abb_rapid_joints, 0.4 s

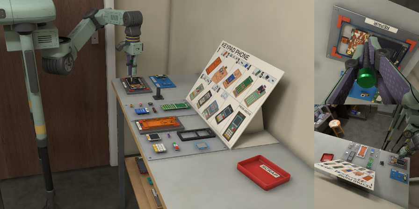R joints -49 112 66 125 58 96 89, 545 -119 932, 0 0 -100, -16 99 0, 6. Torso joints 557. Base. Camera 32 -1436 1420, 40 81 -42, 90 -43 3
MoveAbsJ [-49.5,111.9,65.8,124.8,58.2,95.7,89.1], vmax, fine, tool0;
g_MoveTo 5.6;
Set_torso [557.0];
Set_base [0.0,0.0,0.0];

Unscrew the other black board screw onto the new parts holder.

MoveAbsJ [-51.4,112.9,66.0,125.9,57.3,94.3,34.2], vmax, fine, tool0;
g_MoveTo 0.4;
Set_base [-0.2,0.0,0.0];
